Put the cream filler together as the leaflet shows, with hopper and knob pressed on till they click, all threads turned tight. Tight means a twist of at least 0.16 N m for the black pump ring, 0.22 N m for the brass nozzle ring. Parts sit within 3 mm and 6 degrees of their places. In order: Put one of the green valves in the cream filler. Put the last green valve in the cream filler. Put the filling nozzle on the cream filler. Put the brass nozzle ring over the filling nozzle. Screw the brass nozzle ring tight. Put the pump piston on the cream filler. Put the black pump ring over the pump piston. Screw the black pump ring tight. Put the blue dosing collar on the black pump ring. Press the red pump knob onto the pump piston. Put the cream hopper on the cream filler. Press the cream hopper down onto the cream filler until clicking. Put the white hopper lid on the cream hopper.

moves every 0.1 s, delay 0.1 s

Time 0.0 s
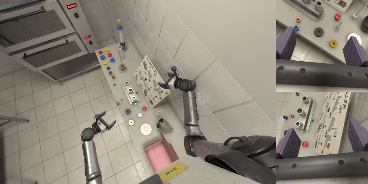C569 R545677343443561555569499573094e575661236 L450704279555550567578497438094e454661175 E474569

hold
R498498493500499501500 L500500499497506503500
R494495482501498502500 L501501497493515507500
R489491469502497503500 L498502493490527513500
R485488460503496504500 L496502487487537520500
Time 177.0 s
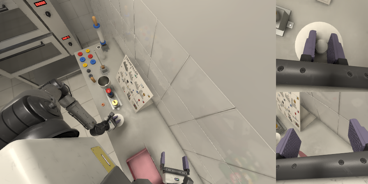C569 R544656228516535592599500483094e471638136 L461716281554570546565500424024e391634303 E545569

L478473541500490500500
L479473541500490500500
L480474542501491500500
L480474543501491499500
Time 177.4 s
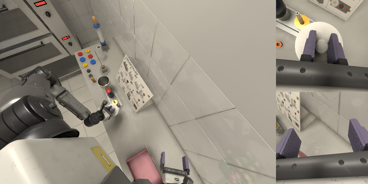C569 R544656228516535592599500483094e471638136 L451704298546571554576500435024e383620311 E545569

L482475543500491499500
L483475544500491500500
L484475545500492500500
L484475545500492500500
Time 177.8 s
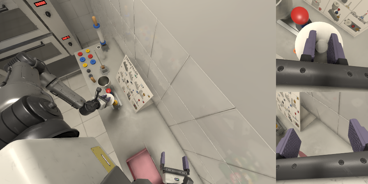C569 R544656228516535592599500483094e471638136 L444695314540570559583500444024e378604318 E545569

L485475545501491500500
L486476545501491500500
L486476545500491500500
L485478545500491500500
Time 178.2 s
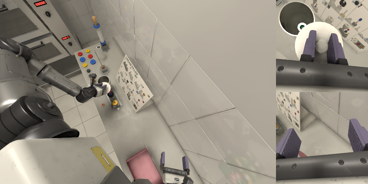C569 R544656228516535592599500483094e471638136 L437683335532570564590500456024e375589323 E545569

L485489545500491501500
L486503543500491500500
L491523529500494500500
L495538514
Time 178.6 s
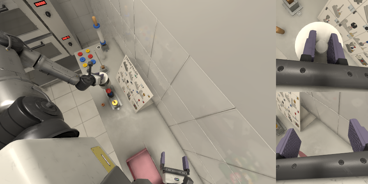C569 R544656228516535592599500483094e471638136 L431681354523570568595500468024e374580324 E545569

L499537503
L500526500
L499513499
L499505499
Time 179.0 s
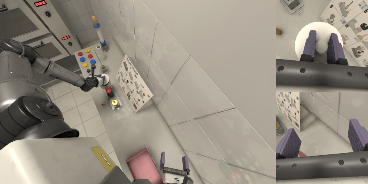C569 R544656228516535592599500483094e471638136 L430693356522570568595500469024e377591323 E545569

hold
hold
L501501500e503499503
L500502500
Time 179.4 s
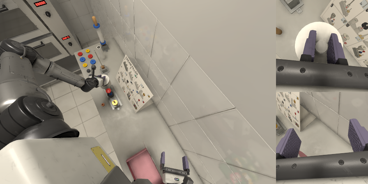C569 R544656228516535592599500483094e471638136 L430695355522570568595500468024e377593323 E545569

L501503501
L499505500
L500505499
L500505499
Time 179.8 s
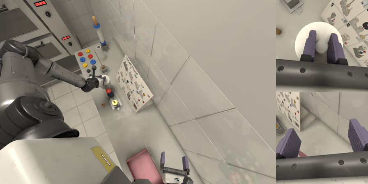C569 R544656228516535592599500483094e471638136 L430696356522570568595500469024e378593324 E545569

L500505500
L500505500
L500503500
hold
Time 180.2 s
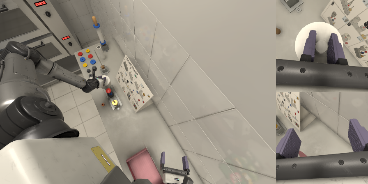C569 R544656228516535592599500483094e471638136 L430698356522570568595500468024e378595324 E545569

hold
L500500500
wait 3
L500500500500500500510
L500500500500500500508
hold
hold
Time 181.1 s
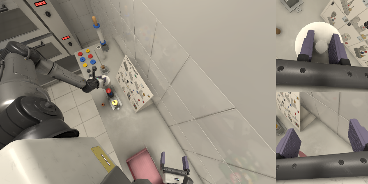C569 R544656228516535592599500483094e471638136 L430698356523570568595500468034e378595324 E545569

L500496498500500500506
L499485495
L495478487500500500538
L490480473
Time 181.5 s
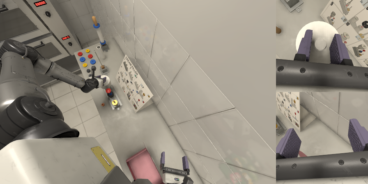C569 R544656228516535592599500483094e471638136 L430694354523570568595500468041e378593324 E545569

L486488459
L484495452
L484499452
L485501453
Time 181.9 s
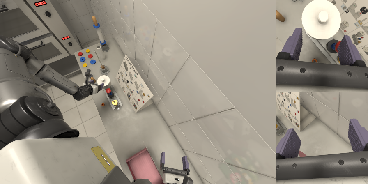C569 R544656228516535592599500483094e471638136 L424689337522570568595500468070e374587322 E545569

L486501458
L489501468
L493500480
hold
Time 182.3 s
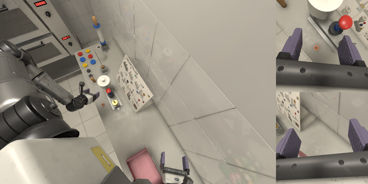C569 R544656228516535592599500483094e471638136 L419690322523570568595500468070e373590320 E545569

hold
hold
hold
L500500500
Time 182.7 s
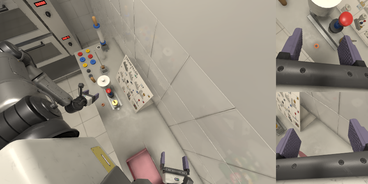C569 R544656228516535592599500483094e471638136 L418690320523570568595500468070e372591320 E545569

hold
hold
hold
hold
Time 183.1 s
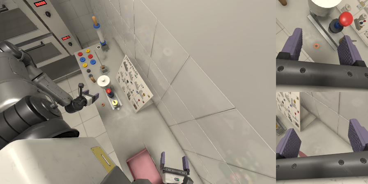C569 R544656228516535592599500483094e471638136 L418690320523570568595500468070e372591320 E545569

hold
hold
hold
hold
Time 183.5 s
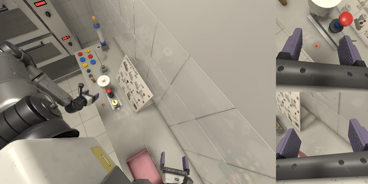C569 R544656228516535592599500483094e471638136 L418690320523570568595500468070e372591320 E545569

done
